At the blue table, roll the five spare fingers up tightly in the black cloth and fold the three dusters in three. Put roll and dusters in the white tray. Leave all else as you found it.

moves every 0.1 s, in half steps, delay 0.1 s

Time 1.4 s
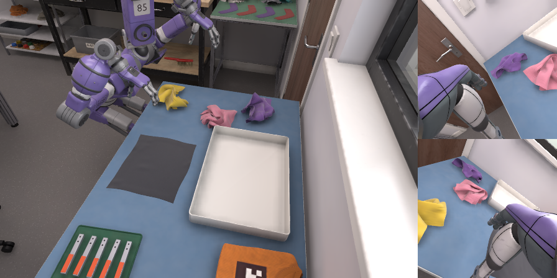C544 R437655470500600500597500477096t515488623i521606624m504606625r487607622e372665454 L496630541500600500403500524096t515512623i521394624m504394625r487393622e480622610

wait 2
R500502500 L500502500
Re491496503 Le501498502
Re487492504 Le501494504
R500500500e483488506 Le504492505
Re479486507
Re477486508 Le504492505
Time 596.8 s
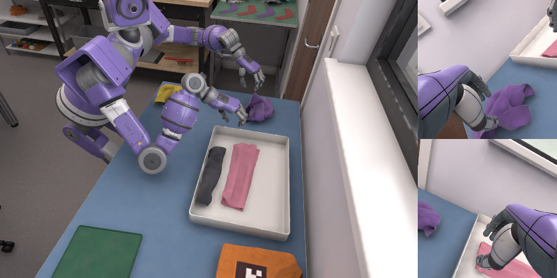C544 R527660446529595510593475473038t515520624i521573625m504573626r488574622e455671403 L550660503516598489421519558039t515480624i521426625m504426625r487426622e485640583

R510502530 L521502518503520503500t500501500i500501500m500501500
R510502530m500499500r500499500 L520502516503520503500t500502500
R510504530 L520502515501520502500i500501500m500501500
R512504530 L521504514501520502500
R510502530e515494514 L520504515503520503500
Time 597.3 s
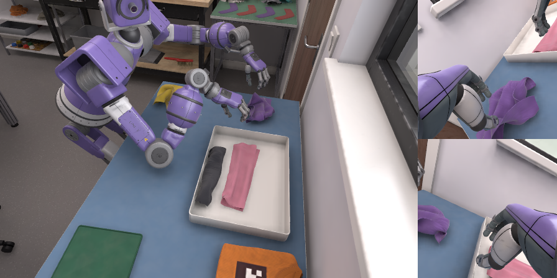C544 R530661455528595510593475473037t515521624i521573625m504572625r488573622e460671410 L555661508511599488433516572038t515480624i521427625m504427625r487426622e485638583

R510502530t500501500i500499500e520484502 L518502511503520503500
R510502530e522480497 L518502511503520501500
R511502528e523480499 L519504513503522503500
R511502528e520486508 L519504513503522503500
R512502530 L518502511504524501500
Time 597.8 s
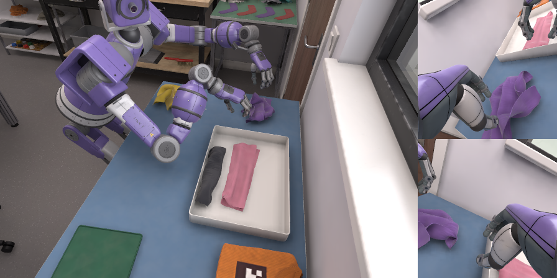C544 R533661462529595510593475473036t515521624i521572625m504572625r488573622e465667411 L560661511506599489448512585038t515480624i521427625m504427625r487426622e489638580

R510502530 L518502511504524501500
R510504530501502502500 L521504512505526503500
R510504530 L520506510507526502500
R512502530501502502500r500499500 L518506509506526500500
R511502528 L516504510504526501500
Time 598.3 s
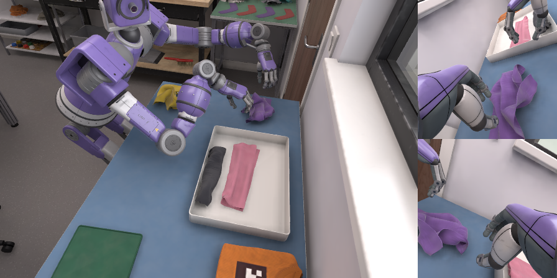C544 R536662471527596510593476471036t515521624i521572625m504572625r488573622e469665418 L565662514503600493469508595038t515480624i521427625m504427625r487426622e496637573

R509504528501502502500 L518504509505526503500
R509504528 L517506507507524502500
R512504530501502502500 L517508507506524500500
R511506528501502502500 L515510508506522500500
R509508528t500502500i500499500m500499500e512490517 L515510508504518501500
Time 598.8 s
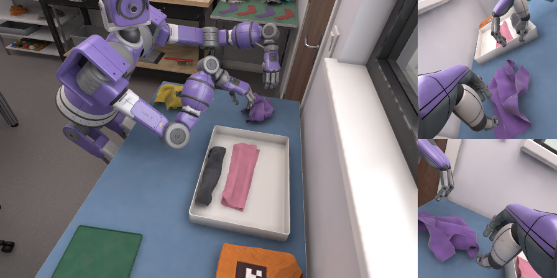C544 R539663478526596510593478470036t515521624i521572625m504572625r488572622e472664425 L570664516500600497492503600038t515480624i521427625m504427625r487426622e503634564

R509508528501502502500t500501500e515482508 L513510508504516499500
R511506526e520476504 L513512506504514499500
R511506526e520474502 L512512504503510501500
R511510526e519476500 L511514503503508501500
R511514526e517476501 L509522503
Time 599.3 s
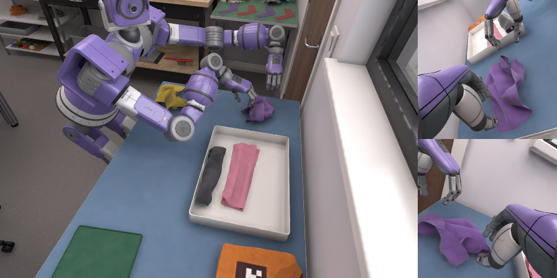C544 R542665486525596510593479469034t515522624i521571625m504571625r488572622e476659428 L573667518500600499505501600038t515480624i521427625m504427625r487426622e507630556

R510520524e515480499 L508530504
R509524520e512482498 L507540502
R508528516e511484496 L504546501
R506522511e509488495 L504536501
R503512508e505490496 L502522499
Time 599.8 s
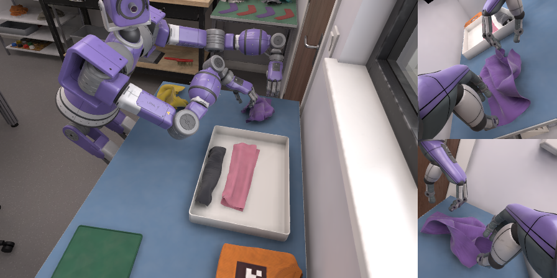C544 R544671491525596510593479469034t515522624i521571625m504571625r488572622e480654428 L575677519500600500506500600038t515480624i521427625m504427625r487426622e509631552

Re502494499
R500502500 L500502500
hold
L500500500
L500500500t500499500
R500500500 L501502502t500500501
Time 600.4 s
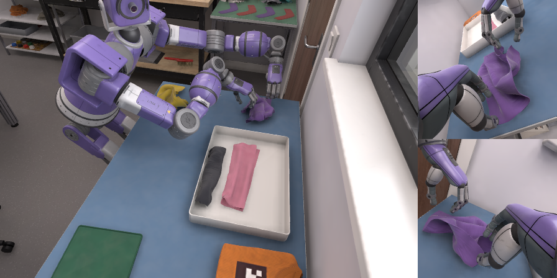C544 R545672492525596510593479469034t515522624i521571625m504571625r488572622e481653428 L575679519500600500506500600038t515480624i521427625m504427625r487426622e509632551

R500504500 Lt500499500i500499500r500501500
R502508499 L503504503t500495499i500502500m500501500
R502510499 L503508503t500499499i500499500m500499500r500501500
R500512500503500501500 L504510505t500501500i500501500m500501500
R500514500 L504512505499500498500
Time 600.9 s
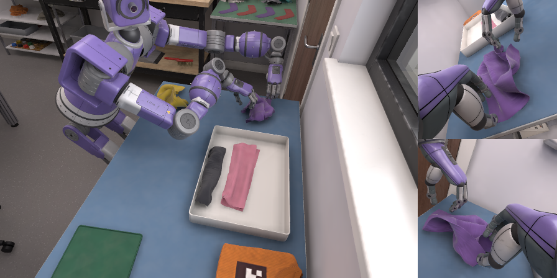C544 R545674492525596510593479469034t515522624i521571625m504571625r488572622e480653428 L576680519500600500506500600035t515477624i521427625m504427625r487427622e509632550

R500516500 L503512503
R500516500 L501512502
R500514500 L501512502
R500514500 L500512500
R501516502 L500512500
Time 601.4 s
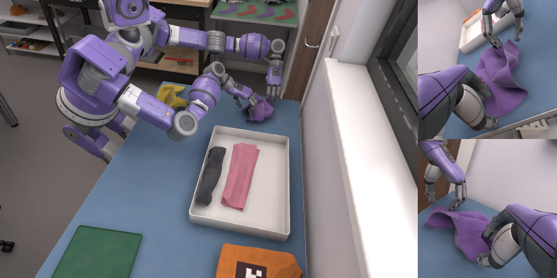C544 R545678492524596511593480468034t515522624i521571625m504571625r488572622e479655427 L576683520501600500506500600036t515479624i521428625m504428625r487427622e509632549

R499516503 L500512500
R499512503 L500512500
R499510503 L500510500
R499508503 L500506500
L500504500
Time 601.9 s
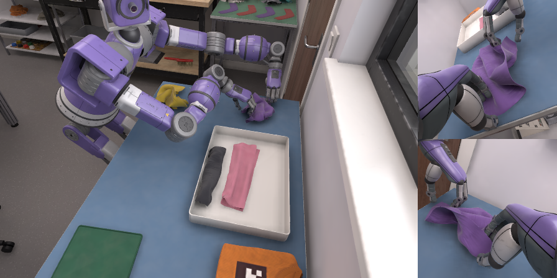C544 R545682492524596511593480468034t515522624i521571625m504571625r488572622e478657428 L576686520501600500506500600036t515479624i521428625m504428625r487427622e509633548

hold
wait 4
R499498498t500503500i500497500m500497500r500497500
Rt500505500i500495500m500495500r500495500
R499500498t500505500i500495500m500495500r500495500
Rt500505500i500495500m500495500r500494500
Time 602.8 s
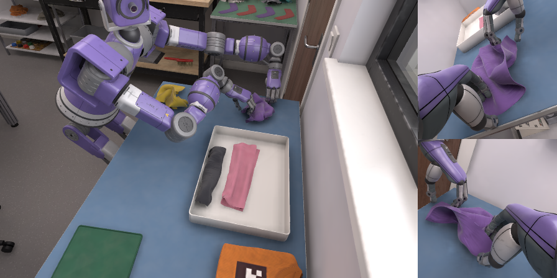C544 R544682492524596511593480468029t515525624i521569625m504569625r488569622e478657428 L576686520501600500506500600036t515479624i521428625m504428625r487427622e509633548

Rt500505500i500495500m500495500r500495500
Rt500504500i500495500m500495500r500494500
Rt500504500i500495500m500494500r500494500
Rt500505500i500495500m500494500r500494500
Rt500505500i500494500m500494500r500494500
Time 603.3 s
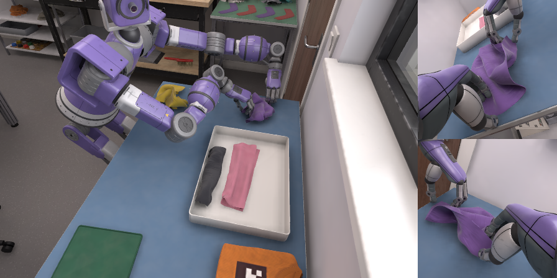C544 R544682492524596511593480468014t515532625i521561626m504561626r488560622e478657428 L576686520501600500506500600036t515479624i521428625m504428625r487427622e509633548

Rt500505500i500494500m500494500r500494500
Rt500505500i500494500m500494500r500494500
Rt500505500i500494500m500494500r500494500
Rt500505500i500494499m500494500r500494499
Rt500507499i499493498m500495499
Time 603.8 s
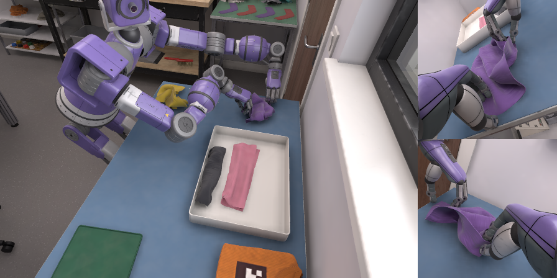C544 R544682492524596511593480468000t515538625i522553626m504551626r487551622e478657428 L576686520501600500506500600036t515479624i521428625m504428625r487427622e509633548

Rt500507499i499496499m500498499 L500502500
Rt502518494i498489496m501494497 L500504500
Rt504532485i498481492m501489494 L500506500
Rt506543476i497474487m501485492 L500506500t500498500i500501500m500502500r500503500
R500500500 L501506497t500495500i500504500m500504500r500506500
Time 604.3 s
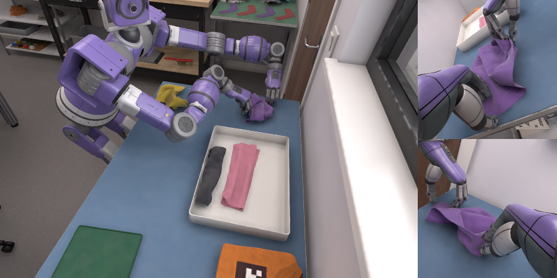C544 R544682492524596511593480468000t514538626i521551626m504549626r487547621e478657428 L576687520501600500506500600035t515479624i521428625m504428625r487427622e509633548

L501506496
L501506496t500495500i500504500m500504500r500506500
L501506496t500495500i500504500m500504500r500506500
L500506494t500495500m500504500r500506500
L500506494t500494499i499504500m500504500r500506500
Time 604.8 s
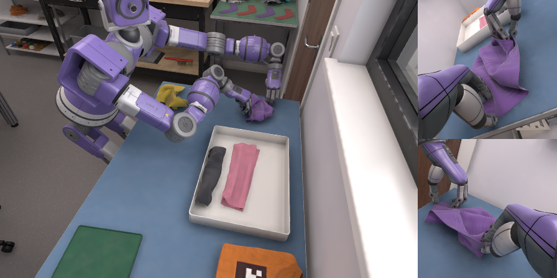C544 R544682492524596511593480468000t513540625i522549625m505549627r487547621e478657428 L576687519501600500506500600028t515476625i522432625m504433625r487436622e509633547

L500506494t500493499i499504500m500504500r500506500
L499506492i500504500m500504500r500506500
L500504494t500496500i500504500m500504500r500506500
L500504494t500496500i500504500m500504500r500506500
L500506494t500496500i500504500m500504500r500506500
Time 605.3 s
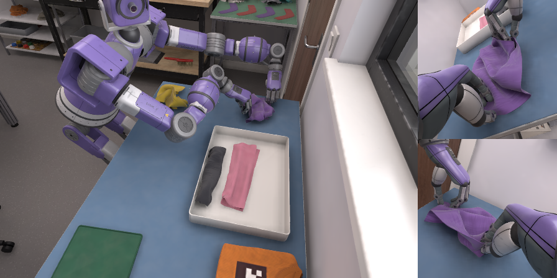C544 R544682492524596511593480468000t513540625i522549625m505549627r487547621e478657427 L576687517501600500506500600015t515469624i521438625m504440625r487445622e509634547

L499506492t500495500i500504500m500504500r500506499
Lt500493499i500504500m500504500
L500506494t500492499i500504500m500504500
Lt500491499i500505500m500504500
Lt501492499i499505500m500504500
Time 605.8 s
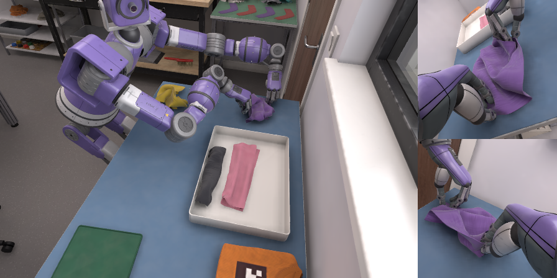C544 R544682492524596511593480468000t513540625i522549625m505549627r487547621e478657428 L576686516501600500506500600008t514467625i522444625m504446625r487453621e509634547

Lt501493499i499505500m500505500
Lt501493499i500505499m500505500
Lt501494500i500506499m500504500
Lt501495499i500503499m500501499
Lt502483494i499510496m500505497
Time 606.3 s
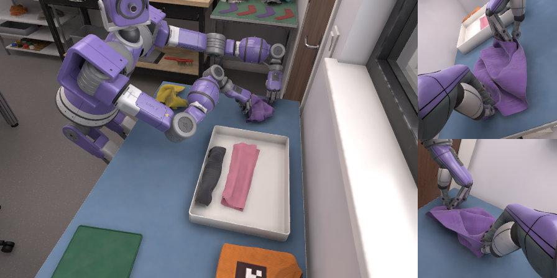C544 R544682492524596511593480468000t513540625i522549625m505549627r487547621e478657427 L576686515501600500506500600000t515462625i522448626m504451626r487453621e509634547

L499506503t504469486i498519492m501510495
Lt506459477i497525488m502513493
Lt506465479
Li498523488
Lm503511494
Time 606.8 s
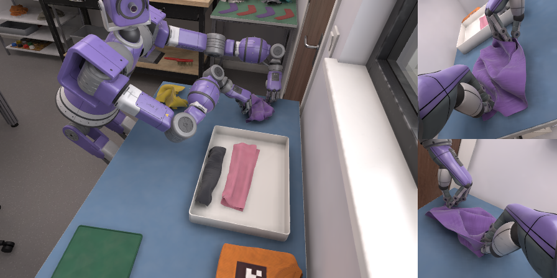C544 R544682492524596511593480468000t513540625i522549625m505549627r487547621e478657427 L576687516501600500506500600000t512453622i521452625m502453625r487453621e509634547

Lt508468481
hold
L499504498m502512494
hold
L499502498
L497500499
L497500499
L500498500
L500498500
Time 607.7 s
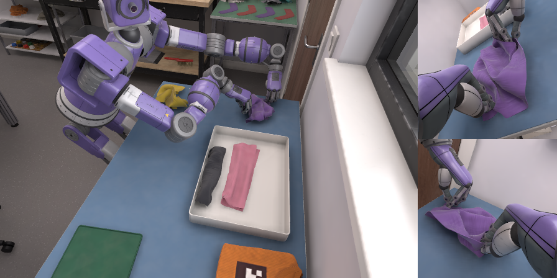C544 R544682492524596511593480468000t513540625i522549625m505549627r487547621e478657427 L576686516501600500506500600000t513452622i521453625m504452626r487453621e509634547

Lm501513493
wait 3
R499500498
R497498497 L500498500
R496494495 L500494500
R496492493m501485491 L498490501
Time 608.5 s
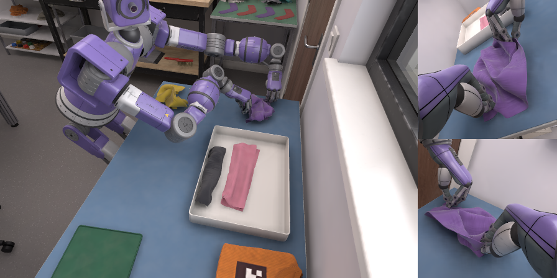C544 R544681492524596511593480468000t513540625i522549625m505549627r487547621e478657427 L576686516501600500506500600000t513453622i521453625m505452626r487453621e509634547

R493490492e505494490 L499490503
R491490490 L499490503501500502500
R492490490497502499500 L501488502
R492488490 L500486500
R493490492 L498488501
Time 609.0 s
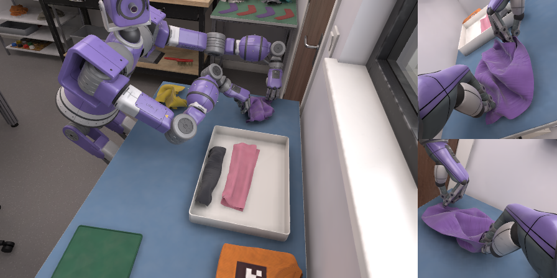C544 R542679489525596510593479468000t513541625i522549625m503549627r487547621e478656425 L576683516500600500506500600000t513453622i521453625m505452626r487453621e509634548

R493492492 L499490503
R494494496 L499494503
R497496497 L500496500t502505502i500497501m499498499r500496500
hold
hold
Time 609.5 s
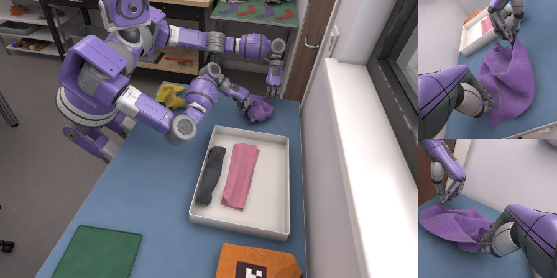C544 R541677488525596510592479468000t513541625i522549625m503549626r487547621e478656423 L575681516500600500506500600000t513453623i522451625m504452626r487452621e509633549

Lt502491496i499507497m500502498
Lt502492496i499507497m500502499
Lt501496498i499504498m500501499
Lt501502500i500501499m500500501
Lt501502500i500501500m500499500
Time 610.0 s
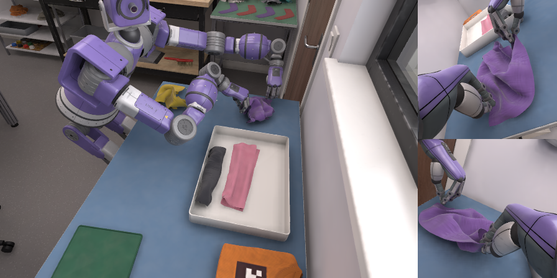C544 R541677488525596510592479468000t513541625i522549625m503549626r487547621e478656423 L576681516500600500506500600000t513453622i522449625m503450625r487449621e509633549

Lt500510501i501494501m499492501r500493501
L500500500498502501500t500522502i501482502m498481502r500484501
Lt500528501i502474501m500477501r500481501
L501500502498502501500i500482500m501486499r501487499
L499500504498502501500t501511500i498490499m502490499r501490499
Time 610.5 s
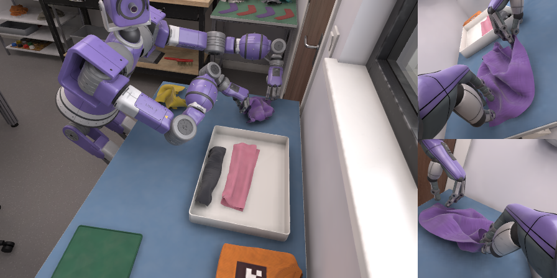C544 R541677488525596510592479468000t513541625i522549625m503549626r487547621e478656423 L576681516500600499507501600026t513473624i524432627m502432627r487434622e509633549

L499500503497502499500m501495499r500493500
L499500503496504499500t501501501i498499499m500497500r500495500
hold
L501500502498502501500t501499500i499501499m500501499
L499500503498504501500
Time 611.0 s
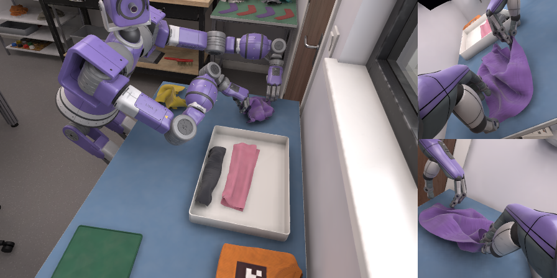C544 R541677488525596510592479468000t513541625i522549625m503549626r487547621e478656423 L575681517500600496510504599046t514484624i521423626m503423626r488423622e510632548

L499500503496504501500m501500500
L500500500496502499500
L500500500497502499500
L499500503498502501500
L501498502498502501500
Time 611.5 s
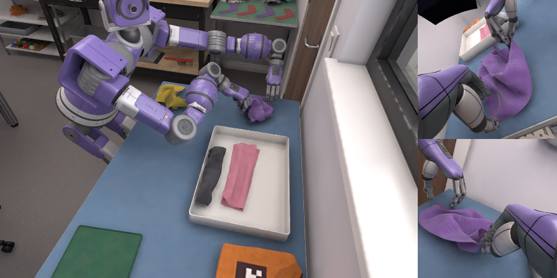C544 R541677488525596510592479468000t513541625i522549625m503549626r487547621e478656423 L575681517500600494512506599045t515483624i521424625m504423625r488423621e510631547

hold
hold
hold
L498502501
L498504501
L499506503
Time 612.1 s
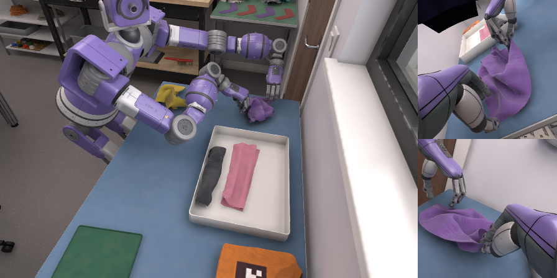C544 R541677488525596510592479468000t513541625i522549625m503549626r487547621e478656423 L575681517499600493513507599045t515483624i521424625m504423625r488423621e510631546

L501508502
L500510500
L498512501
L498514501
L500512500
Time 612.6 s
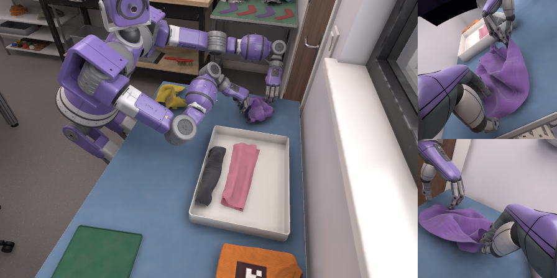C544 R541677488525596510592479468000t513541625i522549625m503549626r487547621e478656423 L575683518499600493513507599045t515483624i521424625m504423625r488423621e510632546

L502510499
L500510500501500502500
L500508500
hold
hold
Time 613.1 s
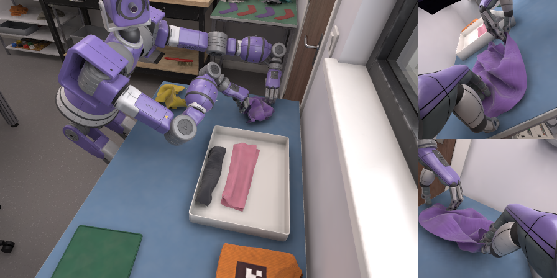C544 R541677488525596510592479468000t513541625i522549625m503549626r487547621e478656423 L575686518498600493513507599045t515483624i521424625m504423625r488423621e511631543

hold
L500502500
L500504500
L500506500
L500508500
hold
L500506500t499500501
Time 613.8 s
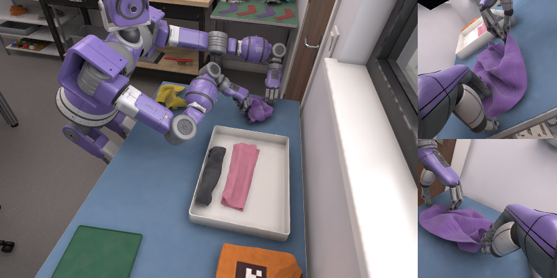C544 R541677488525596510592479468000t513541625i522549625m503549626r487547621e478656423 L575686518499600493513507599044t516483624i521424625m504423625r488423621e511631543

Lt499496501i500505500m500505500r500505500
L499506498
L499506496t499495500i500505500m500505500r500505500
Lt499494500i500505500m500505500r500505500
L499506496i500505500m500505500r500505500
L498506494t499493499i500505500m500505500r500505500
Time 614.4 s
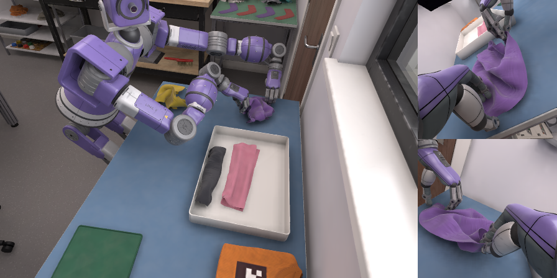C544 R541677488525596510592479468000t513541625i522549625m503549626r487547621e478656423 L575686518498600494513506599037t516482625i521430625m504430625r488430621e511631543

Lt499491499i500505500m500505500r500505500
L498506494i500505500m500505500r500505500
Li500505500m500505500r500505500
Lt500492500i500505500m500505500r500505500
L499504496i500505500m500505500r500505500
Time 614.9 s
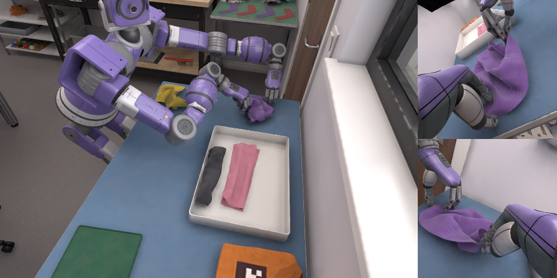C544 R541677488525596510592479468000t513541625i522549625m503549626r487547621e478656423 L575686517498600494513506599026t515478625i521438625m504438626r488438621e511631543

L498506494t500492500i500505500m500506500r500505500
L498506494t500490499i500506500m500506500r500505500
Lt500489499i500506500m500506500r500505500
L500506494t500488499i500506500m500506500r500505500
Lt501489499i500506499m500506500r500505500
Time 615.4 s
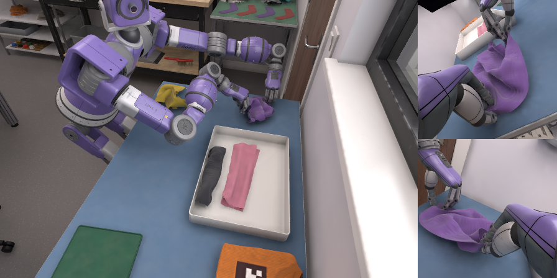C544 R541677488525596510592479468000t513541625i522549625m503549626r487547621e478656423 L575686517499600494513506599012t514473626i521446626m504447626r488446622e511632544

L498504494t500490499i500505499m500505500r500505500
Lt500490499i500504499r500504500
Lt500491499m500502499
L500506500t501487496i499506498m500504498
Lt503472489i498514494m501508495
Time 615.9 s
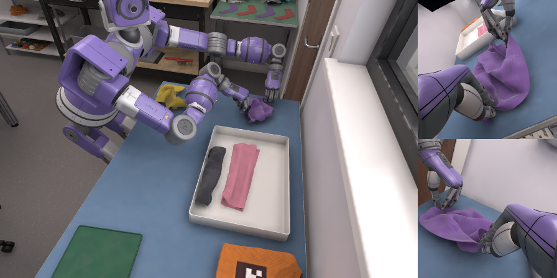C544 R541677488525596510592479468000t513541625i522549625m503549626r487547621e478656423 L575686516499600493513507599000t515465626i521451625m504452626r488452622e511632544

Lt505460480i497522489m501513493
Lt506457477i496523488m501513492
Li495520489
Li496522488
hold
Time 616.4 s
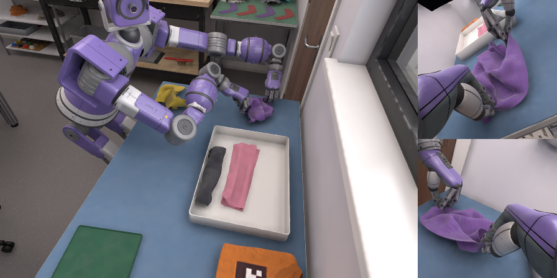C544 R541677488525596510592479468000t513541625i522549625m503549626r487547621e478656423 L575686516498600493513507599000t514462625i521452625m504453625r488453622e511632543

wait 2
L499504498
L499502498
L499500498
hold
L500500500
hold
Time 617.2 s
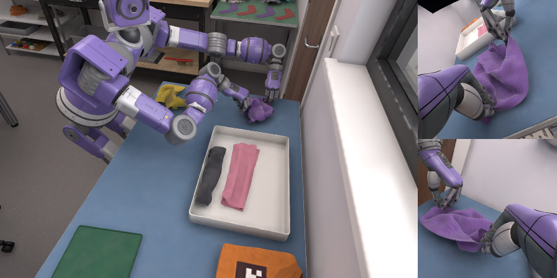C544 R541677488525596510592479468000t513541625i522549625m503549626r487547621e478656423 L575686516498600493513507599000t513462625i521452625m504453625r488453622e510632544

hold
R499498498 L499494498
R499496496 L497488499499498498500
R497492492499500498500 L496480499499494498500
R496488489499500496500 L494472500500492500500
R497486486501500496500 L493468498500492500500
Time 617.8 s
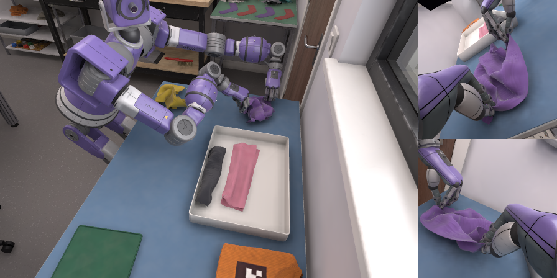C544 R540676487525596510592479468000t513541625i522549625m503549626r487547621e478656422 L574684516499600493511507599000t513462625i521452625m504453625r488453622e509634548

R497486484501500496500 L493470498497490499500
R496488487499498496500 L493476498497488499500
R496488487 L493482498500488500500
R497490486499500498500 L491484497500488500500
R497490486499500498500 L491486497498486501500
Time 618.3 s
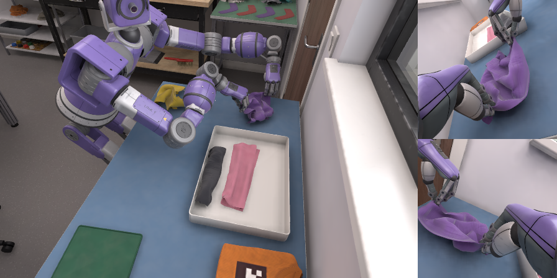C544 R539672483529595509592475469000t513541625i522549625m503549626r487547621e477656419 L572676515501600493502507600000t513462625i521452625m504453625r488453622e505637556

R497490486 L491486499497486499500
R497490486497498499500 L491488497497486499500
R498492488497498497500e501490483 L491488497498486501500
R498492488 L491490497498486501500
R500492487499498498500 L488492496498486501500
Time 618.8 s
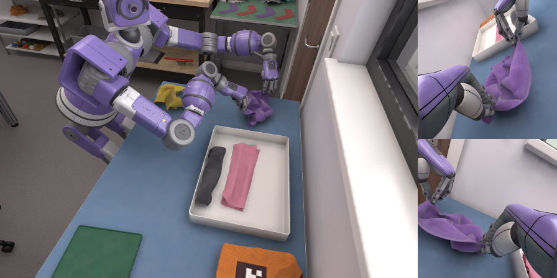C544 R539670480531595508592473470000t513541625i522549625m503549626r487547621e477655415 L570673514502600492489508599000t514462625i521452625m504453625r488453622e501640563

R498494488 L488492496496486499500
R498492488497498499500 L491490497496486499500
R498494488 L491492497498486501500
R500494487 L490492495498486501500
R500494487499498498500 L488492496498486501500
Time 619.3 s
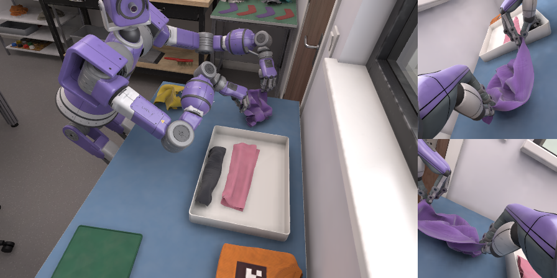C544 R538668476532595507592472472000t513541625i522549625m503549626r487547621e477653412 L567670513503599490476511597000t514462625i521452625m504453625r488453622e497642568

R498492488 L489492497497486499500
R498492488497500499500 L490494495497486499500
R498494488 L490494495497484499500
R500494487 L490492495497484499500e486496521
R500494487497498499500 L491492497496486501500
